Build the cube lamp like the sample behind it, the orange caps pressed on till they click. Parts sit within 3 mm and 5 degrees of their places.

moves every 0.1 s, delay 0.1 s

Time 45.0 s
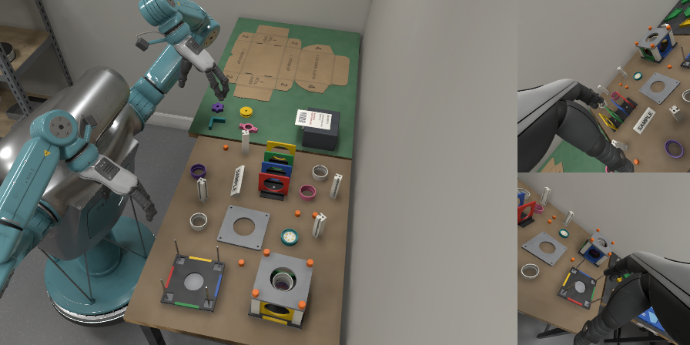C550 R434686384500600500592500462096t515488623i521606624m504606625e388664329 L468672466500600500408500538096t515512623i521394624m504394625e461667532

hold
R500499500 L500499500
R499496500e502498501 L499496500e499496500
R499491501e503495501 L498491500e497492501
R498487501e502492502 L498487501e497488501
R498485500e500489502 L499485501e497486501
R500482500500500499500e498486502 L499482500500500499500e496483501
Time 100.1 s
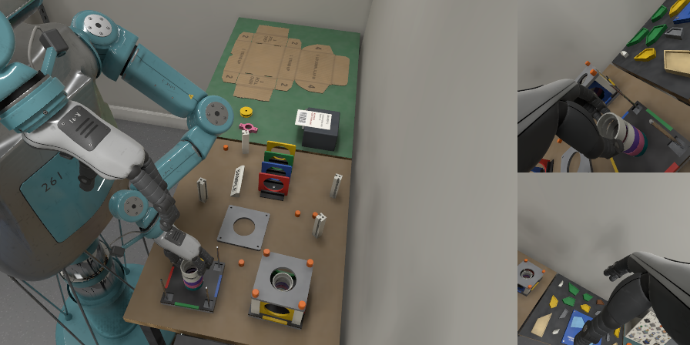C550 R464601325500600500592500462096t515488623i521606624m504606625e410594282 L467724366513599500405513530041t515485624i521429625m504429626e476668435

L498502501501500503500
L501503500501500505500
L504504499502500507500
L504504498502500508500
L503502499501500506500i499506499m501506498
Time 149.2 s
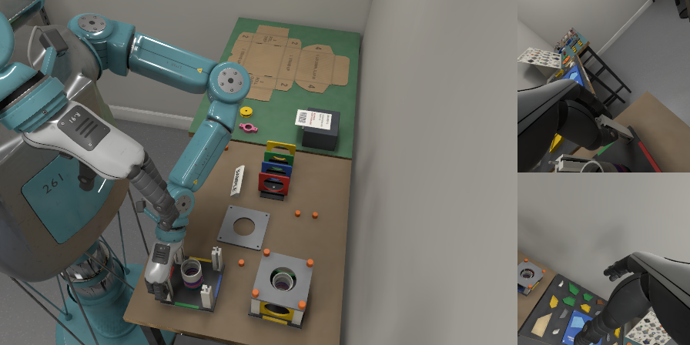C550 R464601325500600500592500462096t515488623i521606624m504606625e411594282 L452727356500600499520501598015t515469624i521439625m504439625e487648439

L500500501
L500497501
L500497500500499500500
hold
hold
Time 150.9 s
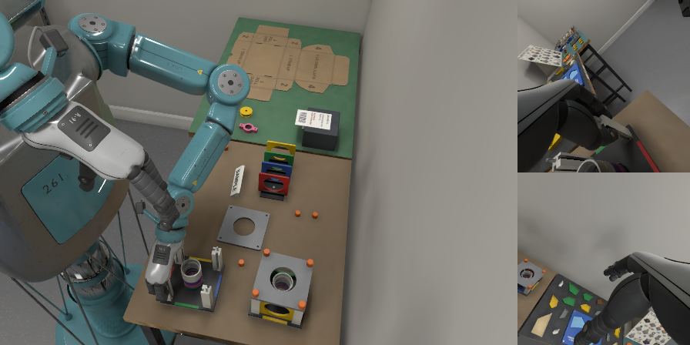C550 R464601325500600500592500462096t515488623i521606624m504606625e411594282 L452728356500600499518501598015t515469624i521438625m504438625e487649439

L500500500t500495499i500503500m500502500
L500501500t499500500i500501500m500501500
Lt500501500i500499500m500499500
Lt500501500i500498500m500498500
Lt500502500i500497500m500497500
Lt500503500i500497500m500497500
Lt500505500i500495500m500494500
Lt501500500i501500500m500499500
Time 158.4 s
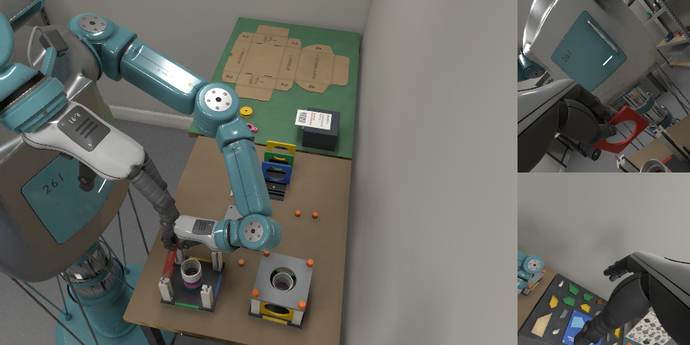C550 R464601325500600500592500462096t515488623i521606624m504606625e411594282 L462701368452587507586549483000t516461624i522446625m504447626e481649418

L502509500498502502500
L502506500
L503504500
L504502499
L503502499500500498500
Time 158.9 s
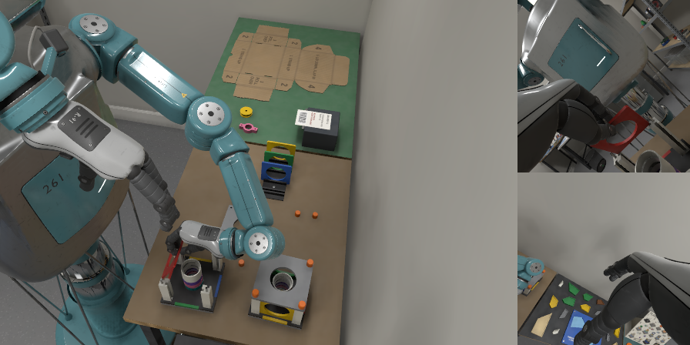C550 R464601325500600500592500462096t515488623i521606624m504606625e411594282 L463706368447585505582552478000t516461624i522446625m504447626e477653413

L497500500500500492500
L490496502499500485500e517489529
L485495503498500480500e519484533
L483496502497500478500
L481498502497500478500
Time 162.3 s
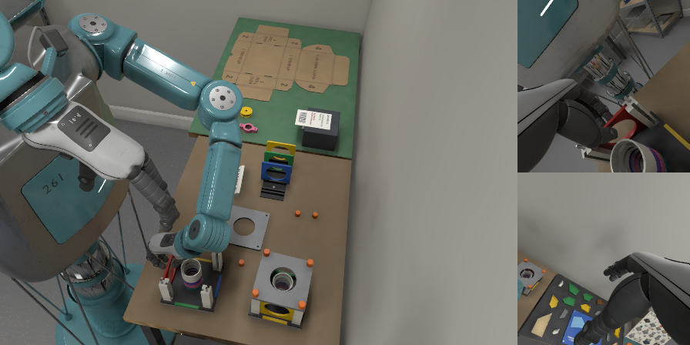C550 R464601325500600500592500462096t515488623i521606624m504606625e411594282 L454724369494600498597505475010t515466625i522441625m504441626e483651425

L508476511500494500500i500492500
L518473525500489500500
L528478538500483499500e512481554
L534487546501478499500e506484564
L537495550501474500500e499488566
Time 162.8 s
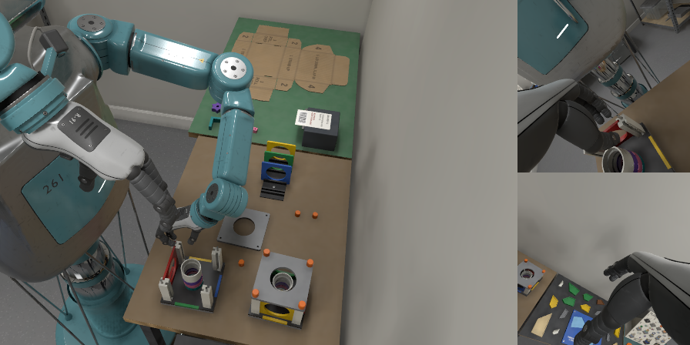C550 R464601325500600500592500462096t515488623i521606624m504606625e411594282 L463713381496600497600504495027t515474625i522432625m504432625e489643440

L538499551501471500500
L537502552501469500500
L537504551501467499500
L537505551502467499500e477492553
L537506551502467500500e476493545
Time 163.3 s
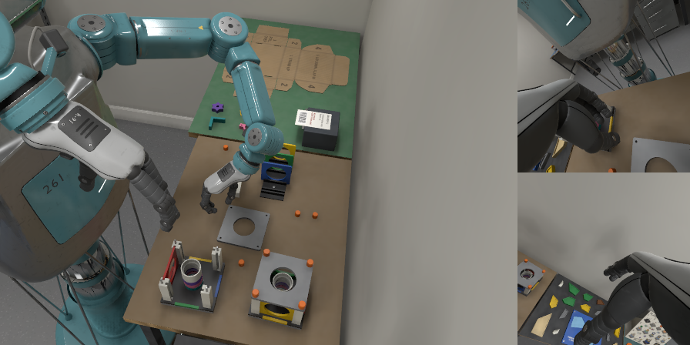C550 R464601325500600500592500462096t515488623i521606624m504606625e411594282 L484713408499600497587503550027t515474625i522432625m504432625e484640476

L538506551501467500500e475495539
L538507551501468500500
L538507550502470499500
L537508550502472499500
L535508548501477500500
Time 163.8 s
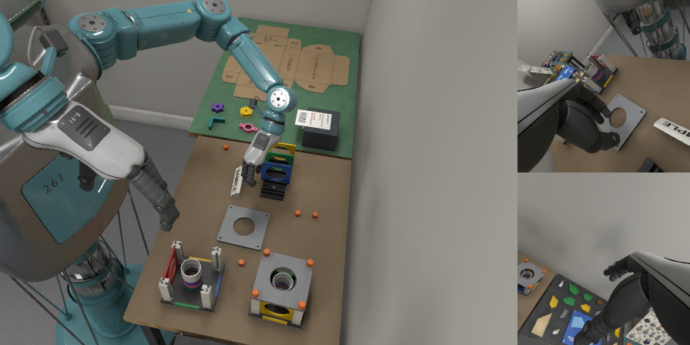C550 R464601325500600500592500462096t515488623i521606624m504606625e411594282 L506716434500600499544501590027t515474625i522432625m504432625e473637495

L533509544501482500500
L525510533501487500500e501502499
L516509521501492500500
L508505510
hold
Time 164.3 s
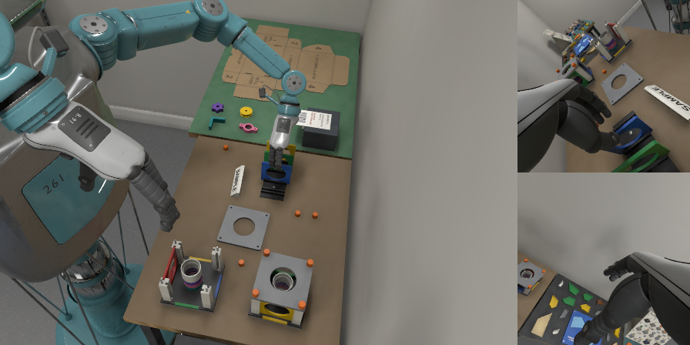C550 R464601325500600500592500462096t515488623i521606624m504606625e411594282 L520721452499600500519500598027t515474625i522432625m504432625e471639498

L500500501500500499500
L500500500
Lt500498500m501501500
L500505500t500494500i500504500m501505500
L500511500
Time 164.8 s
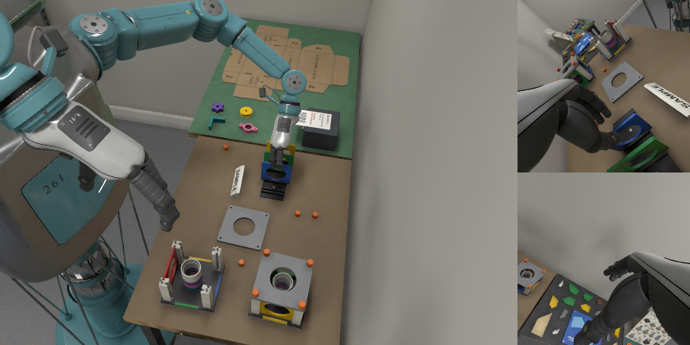C550 R464601325500600500592500462096t515488623i521606624m504606625e411594282 L520721452500600500519500598026t515473625i522432625m504433625e471639498

L500513500t500495500i500504500m500505500
L500512500t500495500i500504500m500505500
L500509500t500495500i500504500m500505500
L500505500t500495500i500504500m500505500
L500503500t500495500i500505500m500505500
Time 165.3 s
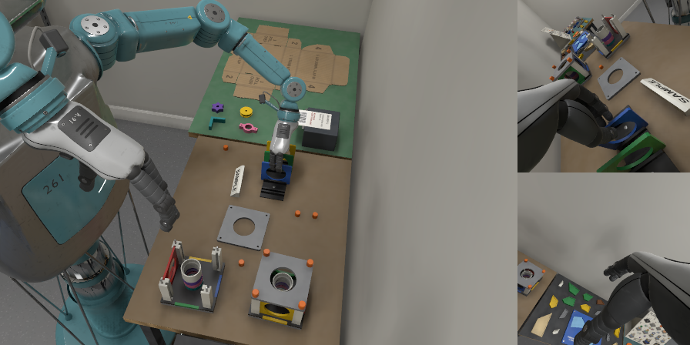C550 R464601325500600500592500462096t515488623i521606624m504606625e411594282 L520727452500600500519500598010t516465625i522439625m504441625e472642496

Lt500495500i500505500m500505500
Lt500495500i500505500m500505500
Lt499500500i500505500m499500500
Li500505500m500499499
L500495500t500494498i499501499m500503499
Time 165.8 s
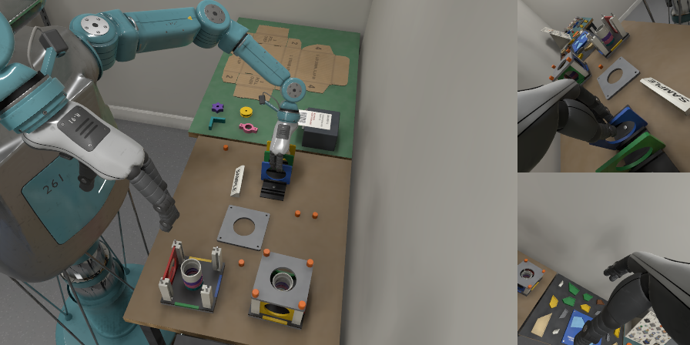C550 R464601325500600500592500462096t515488623i521606624m504606625e411594282 L520727452500600500519500598003t515463625i522445626m504445626e472642495

L500487499t501488497i499503498m500504499
L495480489501504500500t501485495i499505497m500505498
L487477474503509500500
L480477460505515499500t501488496i499508497m501505498e507486496
L476478452506521498500
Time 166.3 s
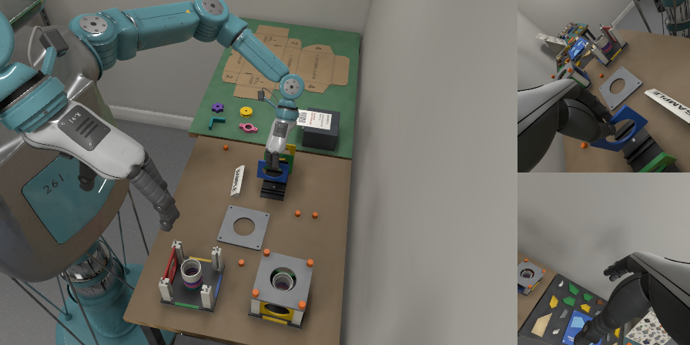C550 R464601325500600500592500462096t515488623i521606624m504606625e411594282 L516719445501600503528497596000t515460625i521444625m504445626e471639497

L474479447507525497500
L472481446508528497500
L472482446508530495500e524489468
L472483447507531494500e526488460
L472483447506532493500e524489456
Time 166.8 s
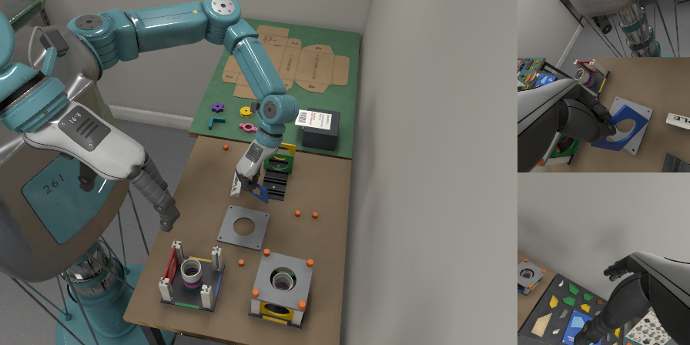C550 R464601325500600500592500462096t515488623i521606624m504606625e411594282 L501708418514598513569481570000t515460625i520445625m505446626e480633486

L471484447506532492500e522490451
L471485448505532492500e519489447
L471486448503531491500e515489442
L472487447502529491500e510490441
L471489447501527492500e505492441
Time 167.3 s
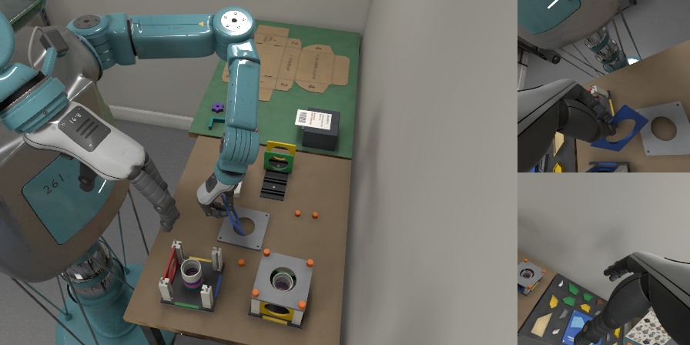C550 R464601325500600500592500462096t515488623i521606624m504606625e411594282 L485700390536593507591463518000t515460625i520445625m505446626e490627458

L473494450500523493500e500495444
L475499455500518495500e496498449
L482505467500512497500m500506497
L490510481499507498500
L496509493
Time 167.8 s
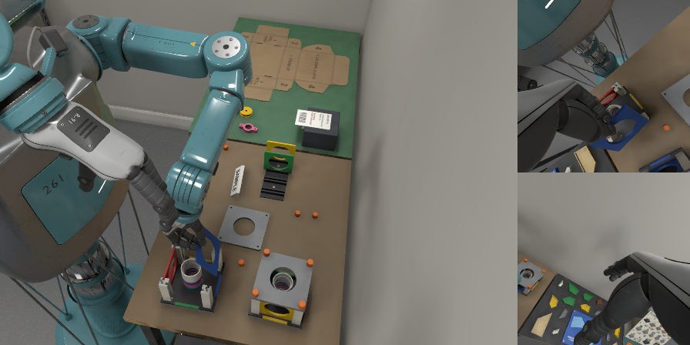C550 R464601325500600500592500462096t515488623i521606624m504606625e411594282 L473699367546589494588454487000t515460625i520445625m505446626e489625430

hold
L500500500
L500500500500500500500
hold
L500501500500505500500
L500502501500512501500
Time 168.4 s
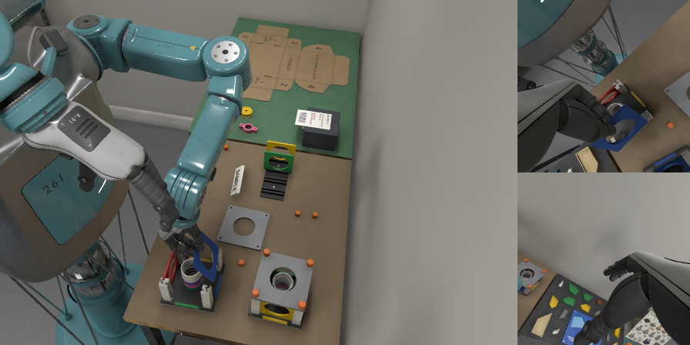C550 R464601325500600500592500462096t515488623i521606624m504606625e411594282 L472701366546588492587453485000t515460625i520445625m504446626e488626428

L500504501500511502500
L500507500500505501500
L499509500
L499509500
L498507500
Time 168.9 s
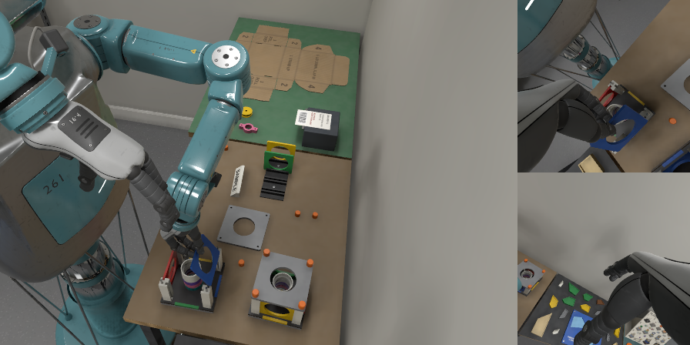C550 R464601325500600500592500462096t515488623i521606624m504606625e411594282 L472704366544589486585454475000t515460625i520445625m504446626e488629428

L496504501
L495503501
L496502501
L502500499501500506500
L510497498502500514500
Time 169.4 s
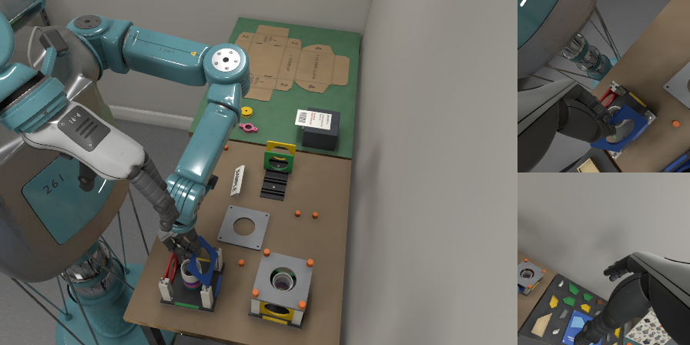C550 R464601325500600500592500462096t515488623i521606624m504606625e411594282 L470706367543589487586455474000t515460625i520445625m504446626e488630427

L516496498503500519500
L518497498503500521500
L519498497503500522500
L519501497503500522500e493515480
L515504498502500516500
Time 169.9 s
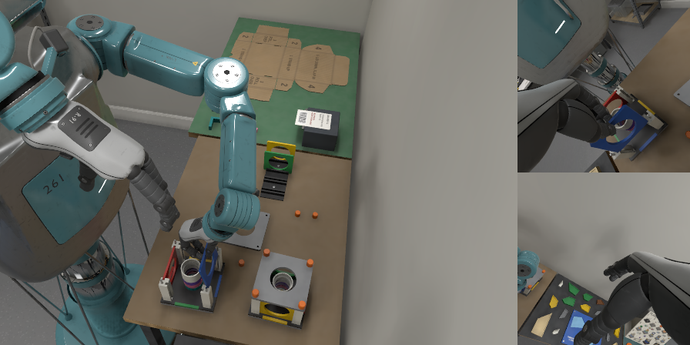C550 R464601325500600500592500462096t515488623i521606624m504606625e411594282 L477705365507600493596491473000t515460625i520445625m504446626e487637426

L509506499
hold
L501502500
Lt500489496i500507498
hold
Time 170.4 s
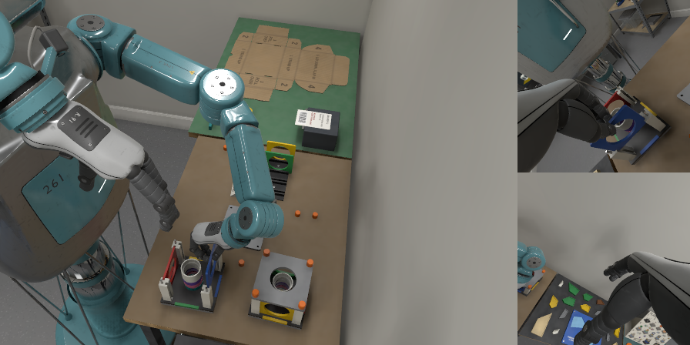C550 R464601325500600500592500462096t515488623i521606624m504606625e411594282 L480707365497600495596501473000t515460625i520445625m504446625e485641421

hold
L500507501
L500516500
L500524500
L500528500
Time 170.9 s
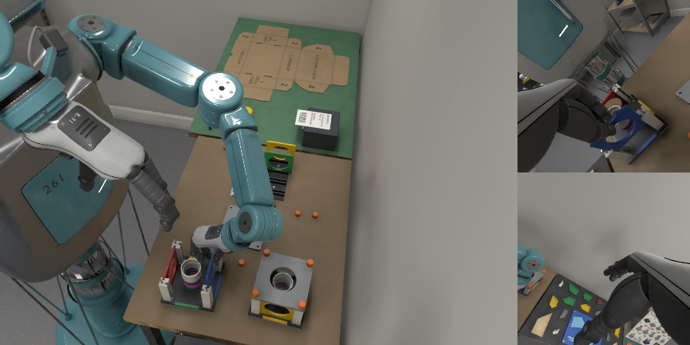C550 R464601325500600500592500462096t515488623i521606624m504606625e411594282 L480711365498600495596501473000t515460625i521445626m504446625e484643421

L500527500
L500523500
L500516500
L500510500
L500505500
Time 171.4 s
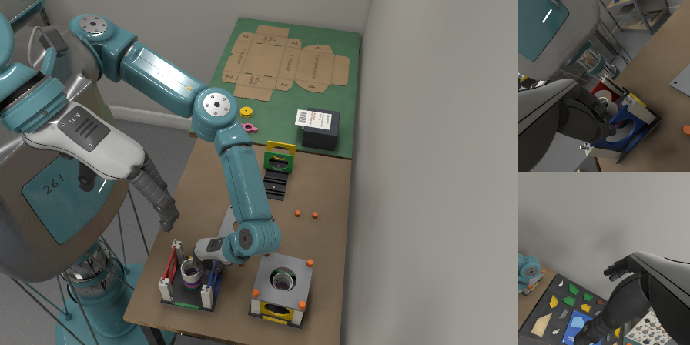C550 R464601325500600500592500462096t515488623i521606624m504606625e411594282 L480723365497600495596501473000t515460625i521445626m504446625e481650418

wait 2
Lt500493498i500504498m500503498
L500501500t500498500i500501500m500501500
Lt500501500i500499500m500499500
Lt500501500i500499500m500498500
Lt500502500i500498500m500498500
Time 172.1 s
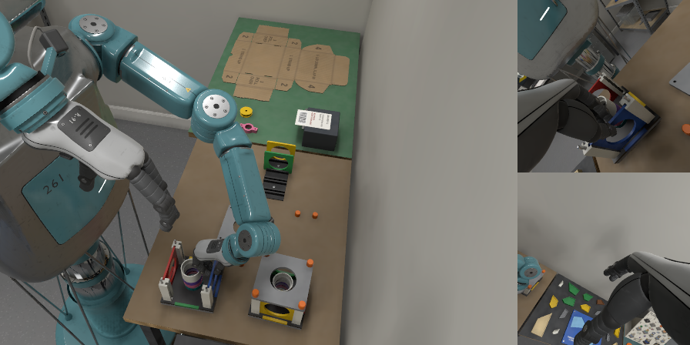C550 R464601325500600500592500462096t515488623i521606624m504606625e411594282 L480724365498600495596501473003t515462625i521444626m504445626e480651417

Lt500502500i500497500m500497500
Lt500506500i500494500m500494500
Lt500501500i500499500m500499500
L500494500t500504499i500498500m500497500e502493501
L501484500t500508499i500493500m500492500
L502470505500496500500
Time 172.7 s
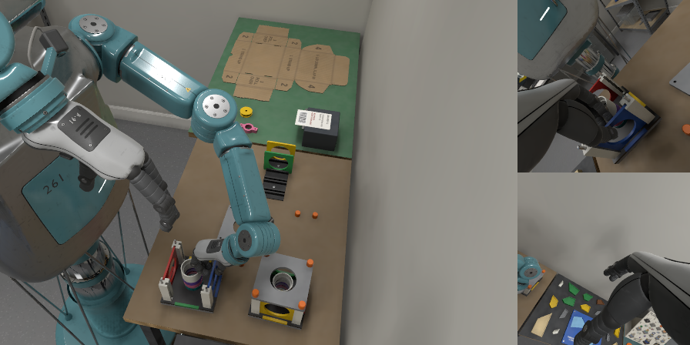C550 R464601325500600500592500462096t515488623i521606624m504606625e411594282 L480723365498600495596501473011t515466625i521440626m504441626e481650417

L504459511500490500500
L510462526500485500500e517477547
L515474541501481500500e514481558
L519489552501477501500e508490565
L521501555501475501500e500497567
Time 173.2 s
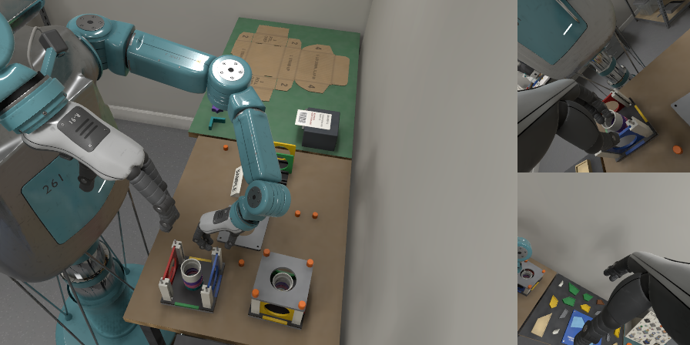C550 R464601325500600500592500462096t515488623i521606624m504606625e411594282 L485706375500600495600500493027t515474624i521432626m504432626e489640436

L521507556501473501500e494499564
L521509556501471501500e488499562
L521509557501470501500e483499559
L521509557501469500500e480499554
L522509556501469500500e477498549
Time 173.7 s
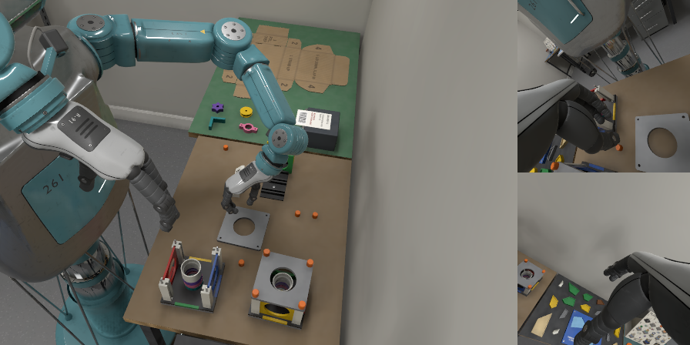C550 R464601325500600500592500462096t515488623i521606624m504606625e411594282 L497709405501600496590501544027t515474624i521432626m504432626e486638471

L522509556501470501500e476499542
L522509556501471501500e476499536
L522509556501472501500e478498530
L522509556501474501500
L521509556501476500500
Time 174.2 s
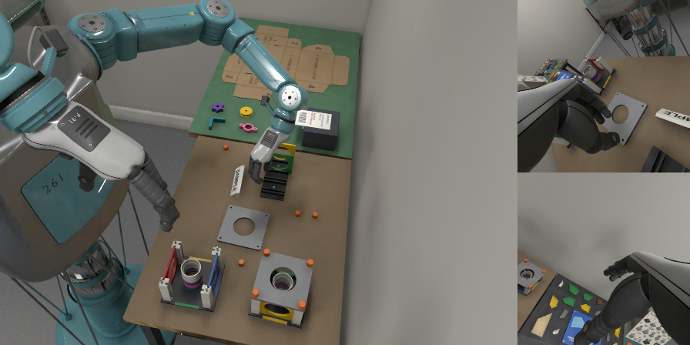C550 R464601325500600500592500462096t515488623i521606624m504606625e411594282 L510714435501600499553501585027t515474624i521432626m504432626e475638493

L520509553501480500500
L518511548501484500500
L514511535500489500500
L509511521500494500500
L504507509
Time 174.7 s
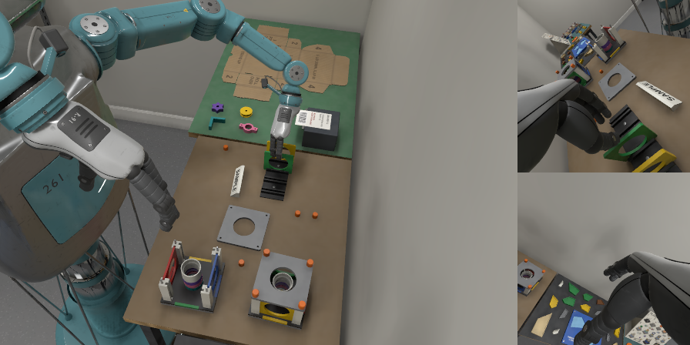C550 R464601325500600500592500462096t515488623i521606624m504606625e411594282 L521719461500600500521500598027t515474624i521432626m504432626e469640499

L501503503501499500500
hold
hold
L500506500t500496500i500506499m500505499
L500512500t500495500
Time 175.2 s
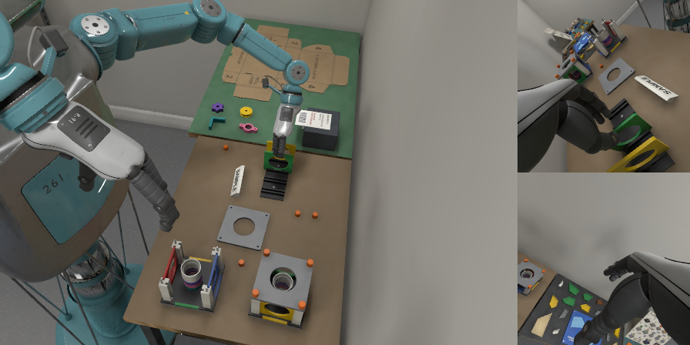C550 R464601325500600500592500462096t515488623i521606624m504606625e411594282 L522721463500600500519500598027t515474624i521432626m504432626e469641498

L500514499i500506500m500505500
L500512500t500496500i500504500m500504500
L500508500t500497500i500504500m500504500
L500505500t500496500i500505500m500505500
Lt500496500i500505500m500504500
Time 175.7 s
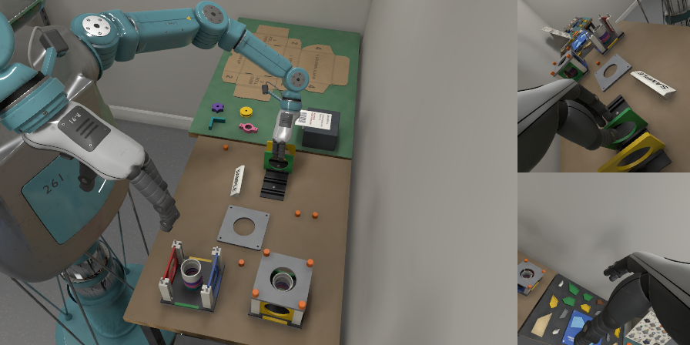C550 R464601325500600500592500462096t515488623i521606624m504606625e411594282 L522727463500600500519500598013t515468624i521440625m504440625e470644496

Lt500496500i500505500m500505500
Lt500496500i500505500m500505500
Lt500496500i500505500m500505500
L500498500t500499500i500501500m500500499e502496500
L499491500t500495498i500503498m500500499
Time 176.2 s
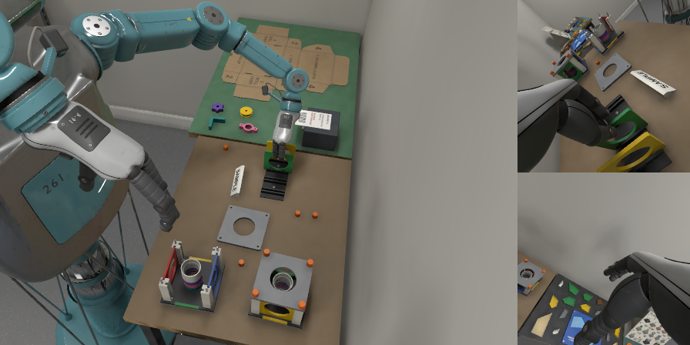C550 R464601325500600500592500462096t515488623i521606624m504606625e411594282 L522727463500600500519500598002t515464625i521447626m504446626e471644496

L498482496499500500500t501490496i499505497m500501498
L491475483498500500500t501490496i499506497m500503499
L484471468497500501500i499507498
L478472456495500501500
L475476450494500501500
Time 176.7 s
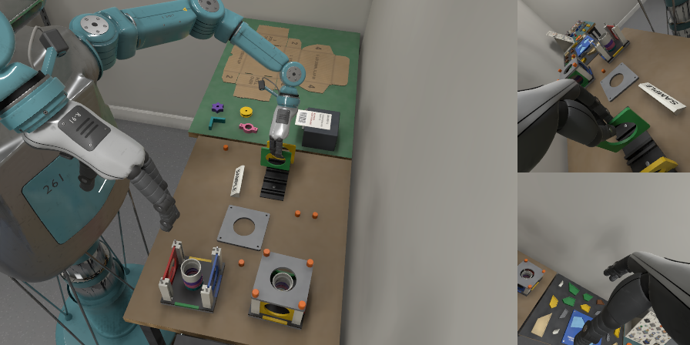C550 R464601325500600500592500462096t515488623i521606624m504606625e411594282 L518717456500600498519502598001t515462624i521447625m504446625e467638501

L473479448493500501500
L472481447492500502500e497494503
L472483446491499502500e502496499
L472484446490499501500e504498497
L472485446490500501500
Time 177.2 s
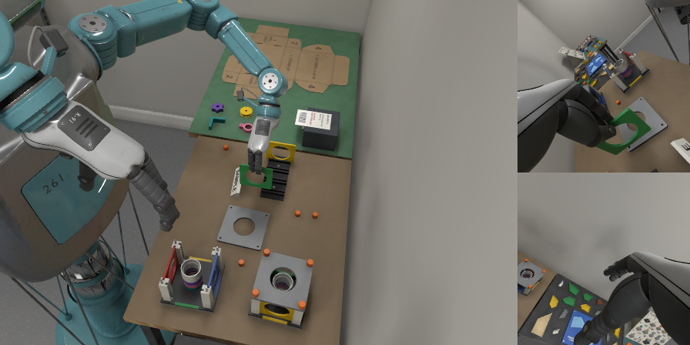C550 R464601325500600500592500462096t515488623i521606624m504606625e411594282 L503706428497599485518515597001t515462624i521447626m504446625e465635504

L472485446491500502500
L472487446491500502500
L472487446490499501500
L472488446491499501500e518505480
L472490445492500501500e524501472
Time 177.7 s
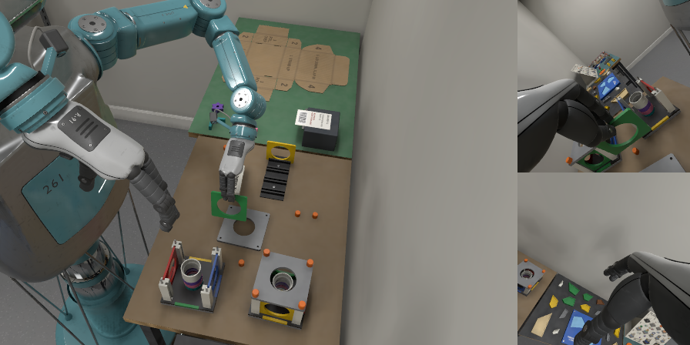C550 R464601325500600500592500462096t515488623i521606624m504606625e411594282 L487698399495595469516531594001t515462624i521447626m504446625e470637498

L472492444492500501500e528495466
L471496444492499501500e533483453
L472502447493500501500e537464434
L476507455495500501500e530463427
L487513472e516483449
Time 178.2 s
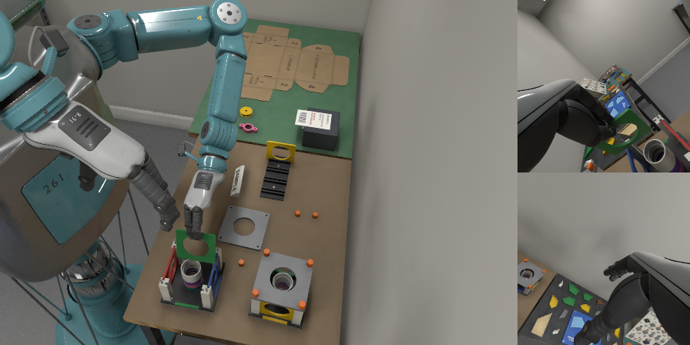C550 R464601325500600500592500462096t515488623i521606624m504606625e411594282 L470695369492589456515545588001t515462624i521447626m504446625e486629474

L494515486498499499500e506506477
L497510496
hold
hold
hold
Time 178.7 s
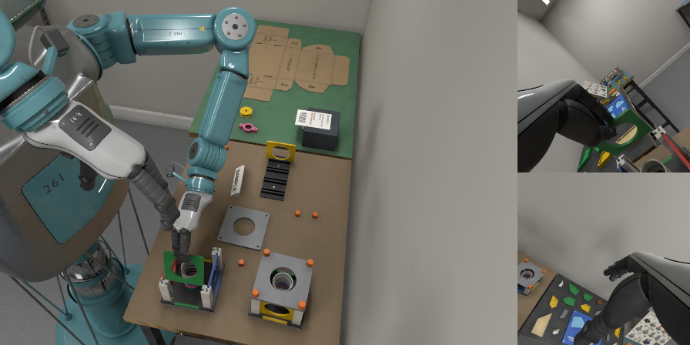C550 R464601325500600500592500462096t515488623i521606624m504606625e411594282 L465700362493588453514547587001t515462624i521447626m504446625e490627460

L500501500494500502500
L501503501488500504500e489546529
L503506503490499503500e489538524
L502508503495500501500e494519509
L500509501498500500500e499506500
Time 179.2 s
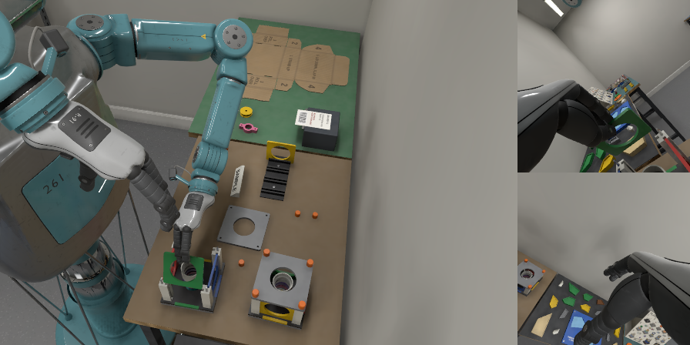C550 R464601325500600500592500462096t515488623i521606624m504606625e411594282 L466702362489582444512557581001t515462624i521447626m504446625e487640468

L499509500e500504497
L500507502e500503499
L501505504
L501503504
L501502504
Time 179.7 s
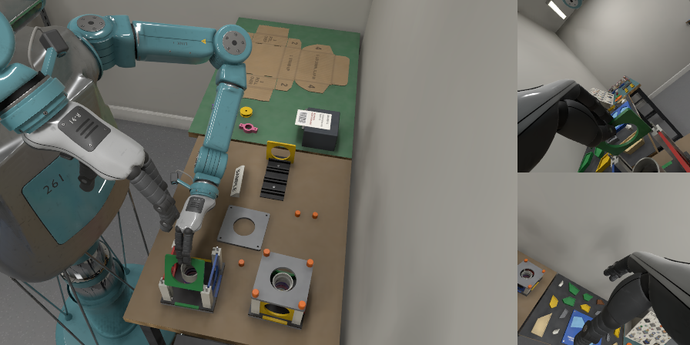C550 R464601325500600500592500462096t515488623i521606624m504606625e411594282 L466706363489581442512559580001t515462624i521447626m504446625e486642468

L501501500503500500500e501496499
L500498495508500499500e504490492
L498496491511500499500e510475479
L496496488514501499500
L497497485519501498500
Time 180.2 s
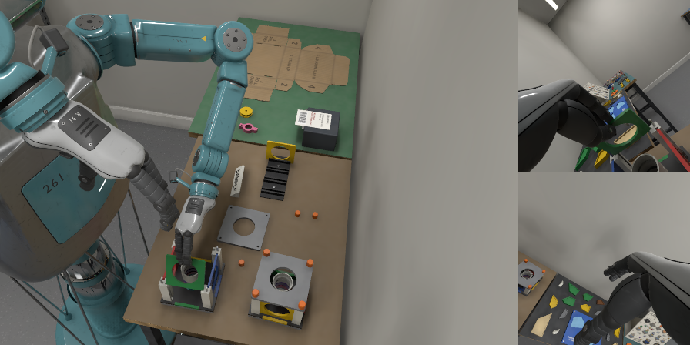C550 R464601325500600500592500462096t515488623i521606624m504606625e411594282 L466705362490586450512551585001t515462624i521447626m504446625e488637464

L499498483523500497500t500492498i500507497
L499501482524499496500
L498503484519499497500
L499504490510499498500
L500505496
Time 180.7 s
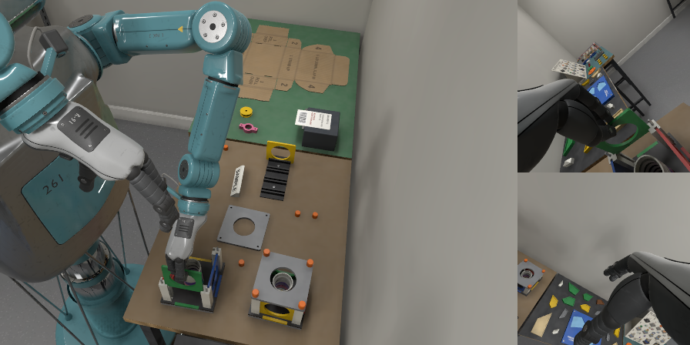C550 R464601325500600500592500462096t515488623i521606624m504606625e411594282 L464706354496599484515516598001t515463624i522448625m504446625e485606428

hold
hold
hold
hold
hold
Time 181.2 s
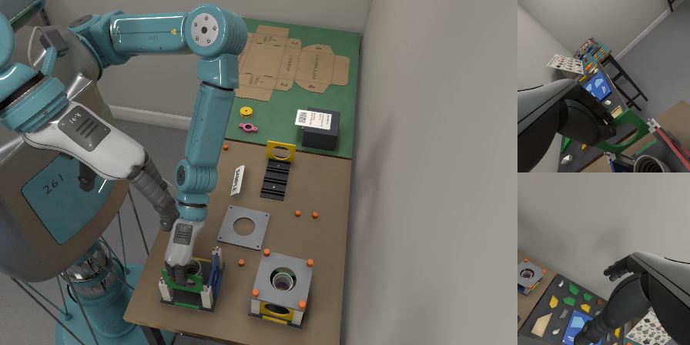C550 R464601325500600500592500462096t515488623i521606624m504606625e411594282 L464707353497599487515513598001t515463624i522448625m504446625e484605424

L500510500499499500500
L499520500499498499500
L499526500e504522493
L500528500e505526498
L501526500e505525501
